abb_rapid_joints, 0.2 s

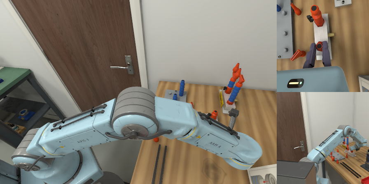R joints 38 58 -2 71 -100 -70 -99, 666 -304 73, 55 49 -67, 67 -74 1, 18. Torso joints 585. Camera 263 -406 633, 35 64 -69, 81 -57 -12
MoveAbsJ [37.7,58.3,-1.7,71.1,-100.3,-69.7,-99.1], vmax, fine, tool0;
g_MoveTo 17.8;
Set_torso [585.0];

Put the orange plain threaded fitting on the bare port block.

MoveAbsJ [33.2,52.5,-6.4,84.5,-88.0,-52.7,-105.6], vmax, fine, tool0;
g_MoveTo 0.1;
Set_torso [584.1];
